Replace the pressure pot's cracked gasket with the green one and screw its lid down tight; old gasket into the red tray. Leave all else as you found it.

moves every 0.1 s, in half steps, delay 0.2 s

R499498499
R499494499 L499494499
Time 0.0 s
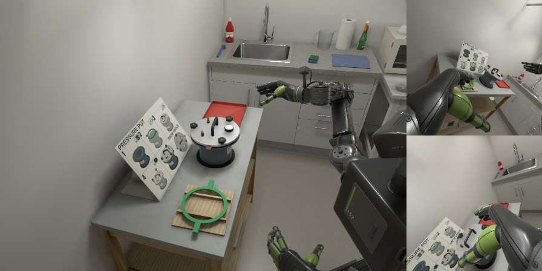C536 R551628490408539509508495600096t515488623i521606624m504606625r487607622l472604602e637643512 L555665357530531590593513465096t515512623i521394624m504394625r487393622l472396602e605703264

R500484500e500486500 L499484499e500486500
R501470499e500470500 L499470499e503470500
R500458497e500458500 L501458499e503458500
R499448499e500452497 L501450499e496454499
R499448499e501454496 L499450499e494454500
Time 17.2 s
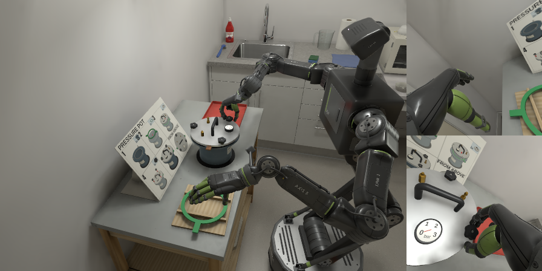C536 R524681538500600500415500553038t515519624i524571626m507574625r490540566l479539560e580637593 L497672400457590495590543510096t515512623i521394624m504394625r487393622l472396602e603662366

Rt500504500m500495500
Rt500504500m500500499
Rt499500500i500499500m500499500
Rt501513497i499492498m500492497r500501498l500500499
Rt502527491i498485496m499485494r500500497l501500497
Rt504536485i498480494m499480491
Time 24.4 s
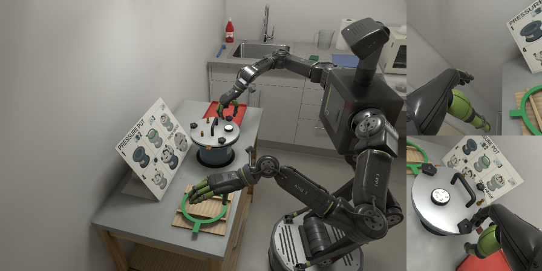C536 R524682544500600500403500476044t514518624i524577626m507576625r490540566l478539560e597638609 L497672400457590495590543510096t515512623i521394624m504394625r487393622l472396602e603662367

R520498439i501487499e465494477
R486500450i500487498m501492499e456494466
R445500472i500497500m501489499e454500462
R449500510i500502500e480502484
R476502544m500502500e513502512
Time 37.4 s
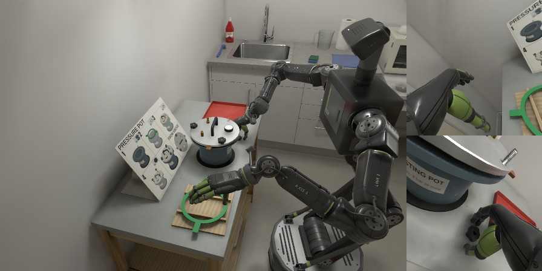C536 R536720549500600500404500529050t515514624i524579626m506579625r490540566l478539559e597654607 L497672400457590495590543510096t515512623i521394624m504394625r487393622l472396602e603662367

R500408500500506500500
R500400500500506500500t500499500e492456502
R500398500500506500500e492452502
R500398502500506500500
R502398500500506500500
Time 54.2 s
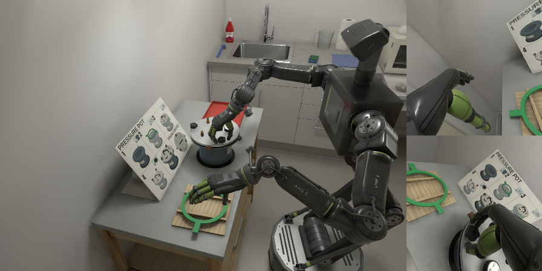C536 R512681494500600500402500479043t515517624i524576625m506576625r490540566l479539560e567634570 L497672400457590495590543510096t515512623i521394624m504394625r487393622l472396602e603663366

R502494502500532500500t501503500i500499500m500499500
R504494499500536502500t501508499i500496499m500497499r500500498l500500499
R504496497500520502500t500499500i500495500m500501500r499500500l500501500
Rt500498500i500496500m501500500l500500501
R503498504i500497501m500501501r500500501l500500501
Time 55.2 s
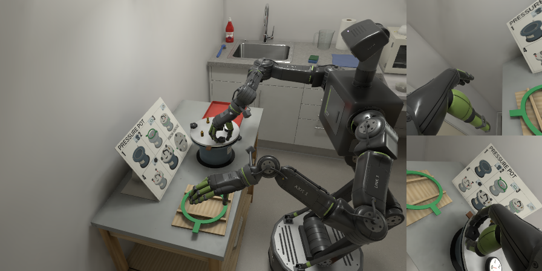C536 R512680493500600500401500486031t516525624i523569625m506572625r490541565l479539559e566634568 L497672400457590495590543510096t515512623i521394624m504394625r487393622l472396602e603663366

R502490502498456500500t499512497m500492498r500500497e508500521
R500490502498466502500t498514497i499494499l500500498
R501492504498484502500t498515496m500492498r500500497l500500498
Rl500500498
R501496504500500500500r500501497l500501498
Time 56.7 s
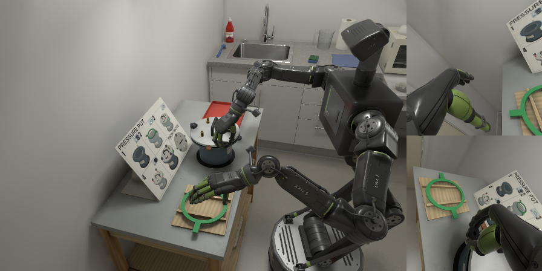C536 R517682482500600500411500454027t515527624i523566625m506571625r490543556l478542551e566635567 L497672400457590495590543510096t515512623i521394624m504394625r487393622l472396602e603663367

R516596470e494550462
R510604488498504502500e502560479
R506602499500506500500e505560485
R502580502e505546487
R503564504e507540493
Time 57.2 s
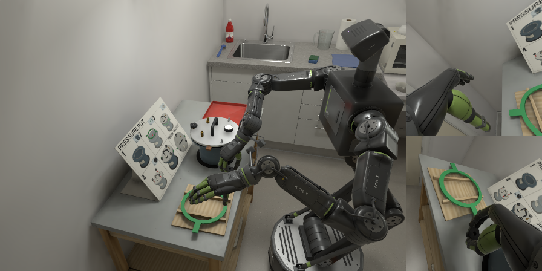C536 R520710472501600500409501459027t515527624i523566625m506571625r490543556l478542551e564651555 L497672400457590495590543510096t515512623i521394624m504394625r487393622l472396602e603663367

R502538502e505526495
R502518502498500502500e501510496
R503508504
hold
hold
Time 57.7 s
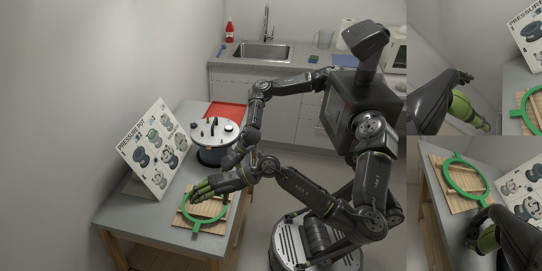C536 R520720471500600500408499460027t515527624i523566625m506571625r490543556l478542551e565656554 L498671400457590495589543510096t515512623i521394624m504394625r487393622l472396602e603663367

R503504504t500508498i500498499m500495499
R503502504t500501500i500499500m500499500
Rt500498500i500502500m500502500
Rt500496500i500504500m500504500
Rt500491500i500512500m500509500r500499502l500499501
Rt500490500i500512500m500510500r500498503l501498503
Rm500504500r500498506l501497504
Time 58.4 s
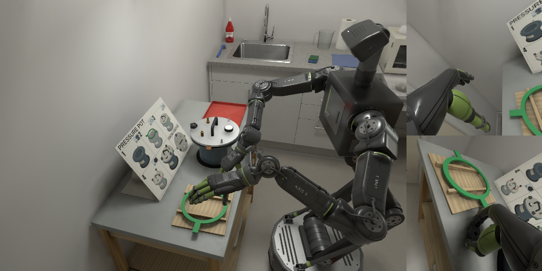C536 R520720472500600500408500460036t515522624i523571625m506575625r490543556l478542551e565656554 L497672400457590495590543510096t515512623i521394624m504394625r487393622l472396602e603663367

Ri500503500r500499504l501499505
hold
R503496504r500500502l500500503
Rr500500502
Rr500500502l500500502
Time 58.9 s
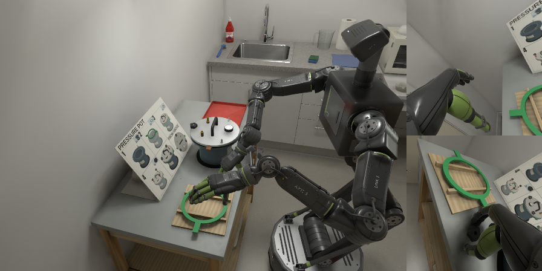C536 R521720472500600500408500460050t515514624i523579625m506580625r490541562l479539557e565656555 L497672400457590495590543510096t515512623i521394624m504394625r487393622l472396602e603663367

Rr500500502
Rr500500502
R502480502500502500500t500497500i500503500m500503500
R500450502500504500500r500499501
R500420502500510500500r500499501
R500398502500520500500
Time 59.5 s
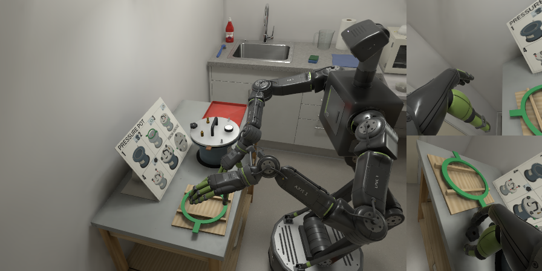C536 R521717472500600500408500461053t515513624i523581625m506581625r490541565l478539559e565655555 L497672400457590495590543510096t515512623i521394624m504394625r487393622l472396602e603663367

R500390502500526500500e491440485
R498388502500528500500e491432477
R484394511500530500500
R460406526502534500500
R438428539502534500500
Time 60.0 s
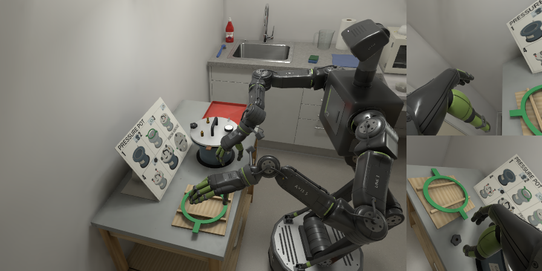C536 R519687473500600500401499484056t515511624i523582625m506582625r490540566l478539559e563638552 L498672400457590495590543510096t515512623i521394624m504394625r487393622l472396602e603663367

R422456548500532500500
R411474557500530500500
R408484559500528500500e499490476
R415486566500528502500
R426486576500530502500
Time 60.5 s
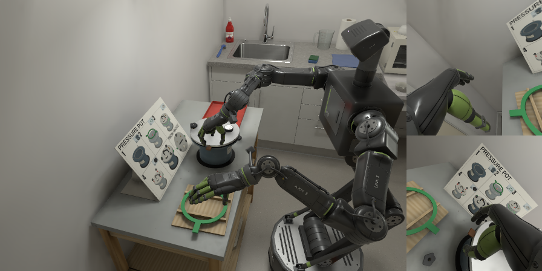C536 R499676484501600500401501512056t515511624i523582625m506582625r490540566l478539559e563633549 L497672400457590495590543510096t515512623i521394624m504394625r487393622l472396602e603663367

R441484590500530502500
R461484600500528502500
R477484609500528502500
R488486613500528502500e505492546
R493500595500524502500e506496540
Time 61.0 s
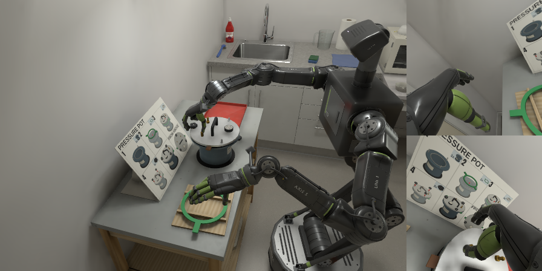C536 R482672507501600500408501538056t515511624i523582625m506582625r490540566l478539559e563631549 L497672400457590495590543510096t515512623i521394624m504394625r487393622l472396602e603663367

R496522562500516502500
R500530533502508500500
R502516512
hold
hold
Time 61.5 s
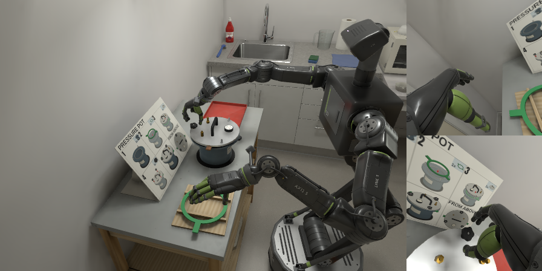C536 R480675525500600500415500553056t515511624i523582625m506582625r490540566l478539559e564632558 L497672400457590495590543510096t515512623i521394624m504394625r487393622l472396602e603663366

hold
hold
R503498504
hold
hold
R503514504t500506500i500495500m500495500
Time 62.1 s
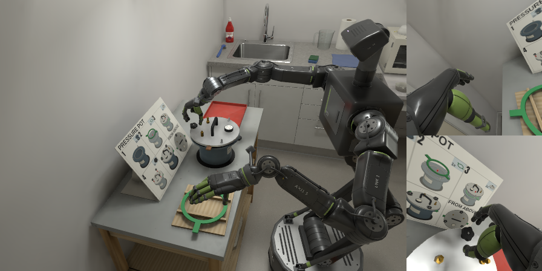C536 R480676525500600500415500553056t515511624i523582625m506582625r490540566l478539559e564632559 L497672400457590495590543510096t515512623i521394624m504394625r487393622l472396602e603663366

R501526506498498500500
R501526506i500495500
R503516504500498500500t500504500i500495500m500495500
R504508501t500504500m500495500
Ri500496500
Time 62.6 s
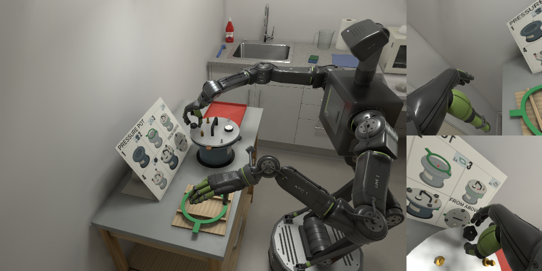C536 R480681526500600500414500552046t515517624i523577625m506578625r490540566l478539559e564635560 L497672400457590495590543510096t515512623i521394624m504394625r487393622l472396602e603663366

R502498502t500504500i500496500m500496500
R502498502t500503500i500496500m500496500
Rt500504500i500496500m500496500
Rt500504500i500496500m500496500
Rt500504500i500501500m500496500
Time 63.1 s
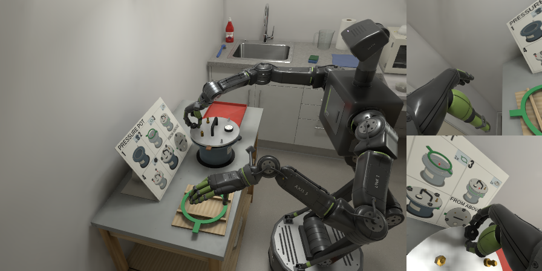C536 R480681526500600500414500551034t515522624i523571625m506571625r490540566l478539559e564636560 L497672400457590495590543510096t515512623i521394624m504394625r487393622l472396602e603663366

Rt501500500i501500500m500501500
Rt501513497i499493498m500494498r500500499l501500499
Rt503526492i498486497m499488495r500500497l501500497
Rt502526492
R502498502500496500500t503526492i499486497m499487496r500500497
R502498502500478500500t504529490i499485496m500486495r500500497l500500498
R502498502498460500500t504531489i498484495m500485494l500500498
R502498502498450500500t503533488i498483495r500500497l500501498
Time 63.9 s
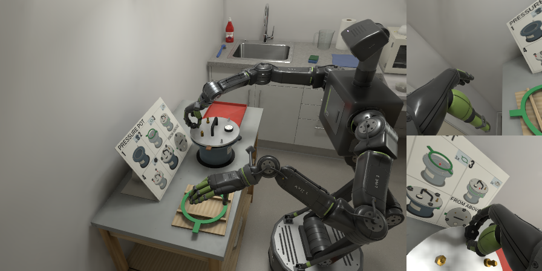C536 R480681526500600500413500550028t514525624i523569625m505568625r490540563l479540556e564636560 L497672400457590495590543510096t515512623i521394624m504394625r487393622l472396602e603663366

R502498500500446500500t501536486i498481494m500485494r500500497l500501498e511504534
R501498496500446500500t499536485l500501498
R503498493498446500500t496535485m500488495r500501498l500501498
R502498491498444500500t495536485i498480494r500501498l500501498
R502498491498448500500
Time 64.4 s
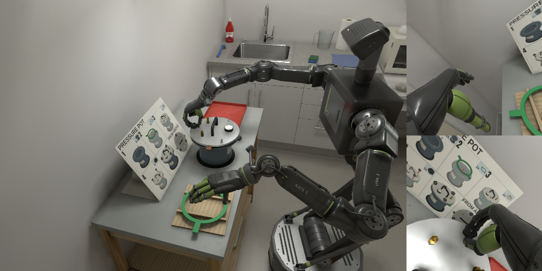C536 R480681527500600501400500509026t521526624i523569625m505563624r490540559l479541553e567637570 L497671400457590495590543510096t515512623i521394624m504394625r487393622l472396602e603662366

R502498491498466500500t495535485i498479493r500501499
Rt500534485m500485493
Rt504534486i498481494r499502499
hold
Rt506527491i498488496m500488495
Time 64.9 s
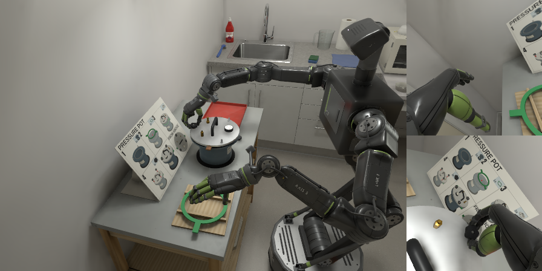C536 R480681526500600500403500474026t510526624i524568625m505567625r490541557l478542551e568640573 L498672400457590495590543510096t515512623i521394624m504394625r487393622l472396602e603662366

R504498501t502510498i499496499m500496499r500499500
R500498502500500500500t500499500i500501500m500501500
R489500496t500497500i500503500m500503500
R477500496t500496499i500505500m500505500r501500500
R473500516t504494499i500509500m500508500r501498503l501498502
R479500537t506499500i500506501r500499506l501497503
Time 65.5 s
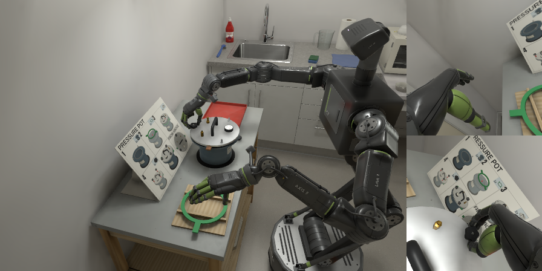C536 R479681525500600500403500474032t508520624i524568625m505568625r490541556l478542551e567640571 L498671400457590495590543510096t515512623i521394624m504394625r487393622l472396602e603662366

R518498541t507504500m501504500l500498505
R564498532i500501500r499500503e533498581
R564498501t502503501r500500502l500500503
R532496467t500502501r500500502
R521496443i500492500r500500502l501500502
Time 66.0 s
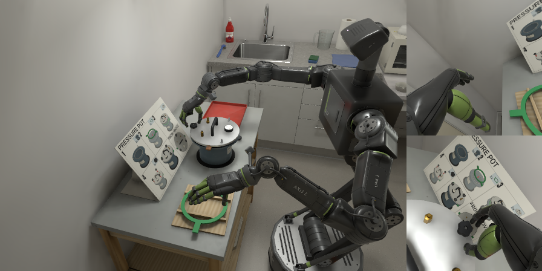C536 R480682531500600500403500474045t515515624i524576626m506576625r490540562l478539556e570640578 L497672400457590495590543510096t515512623i521394624m504394625r487393622l472396602e603663366

R526496436i501487500r500500502
R497498444i500486499r500500502l500500502
R450498465i500494499m501488499r500500502
R445498501i500501500m500495500l500500501
R473500536m500499500
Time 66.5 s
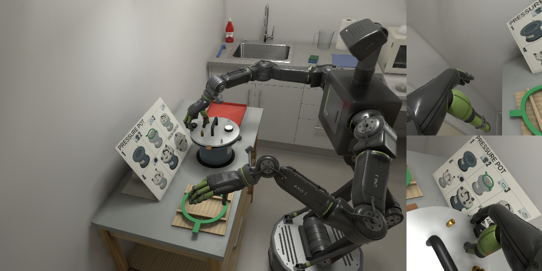C536 R484682520500600500403500474045t515517625i524574625m506580625r490540565l479539558e568639574 L497672400457590495590543510096t515512623i521394624m504394625r487393622l472396602e603663366

R485500556i500503500m500501500
R484500564t495501499
R509500557t490506499i500501500m500501500e511498535
R551498539t490512499e529494576
R563498508t498504499e527500562
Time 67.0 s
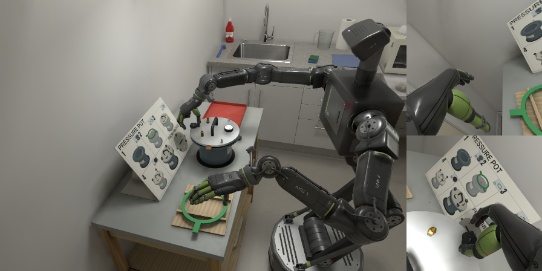C536 R475681527501600500403500474053t521508625i524576625m506576625r490540566l479539559e566640568 L498671400457590495589543510096t515512623i521394624m504394625r487393622l472396602e603663366

R540498474t501500500e504502511
R522494447
R528498435i501490500
R510500441i501487500
R463500458i500490499m502489499
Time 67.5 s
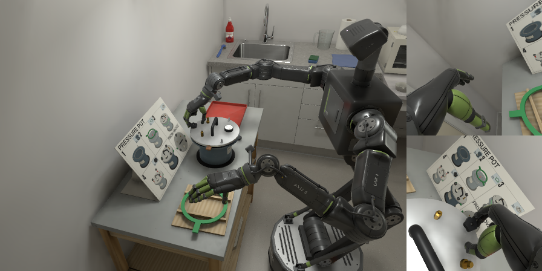C536 R483681528499600500403499475049t514518624i523586626m506579626r490540566l479539559e570639578 L497671401457590495590543510096t515512623i521394624m504394625r487393622l472396602e603663366

R440498488i500499500m501491499
R464500526i500503500m500498500
R484502552m500501500
R484500562
R498500560t491505500
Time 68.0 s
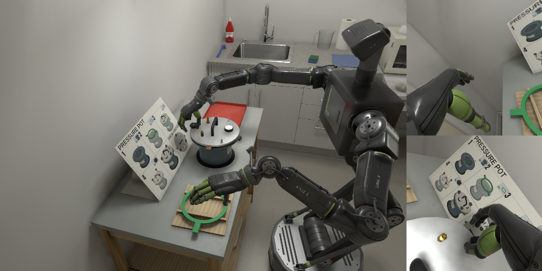C536 R476681520500600500404500474043t517517624i524574625m507574625r490540566l479539559e566639566 L498672399457590495590543510096t515512623i521394624m504394625r487393622l472396602e603663366

R538500545t490511500e523498563
R565498518500500500500t497506500
R550496484t501501500
R522496459
R511496461i501492500
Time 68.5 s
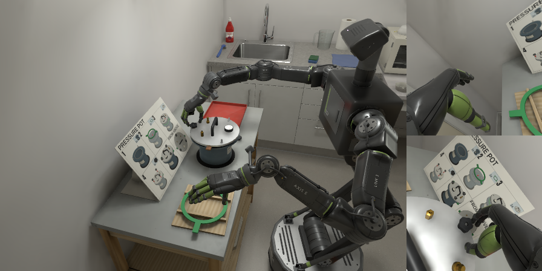C536 R481682532500600500403500475044t513518624i524578626m507576625r490540566l479539559e571639579 L497672400457590495590543510096t515512623i521394624m504394625r487393622l472396602e603663367

Ri501488499
Ri500488499
Ri500487499m500494499
R515498493i499487499m500493499
R523498473i499487499m500491499
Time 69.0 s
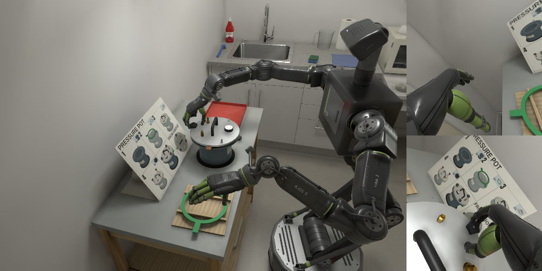C536 R483681527500600500403500475049t515518624i524582626m506582626r490540566l479539559e570639577 L497672400457590495590543510096t515512623i521394624m504394625r487393622l472396602e603663366

R518498460i498487498m501489498
R476500464i498491498m501485498
R441500479i500503500m500486497
R454500513i500507501m500497499
R480500543i501508502m500504501
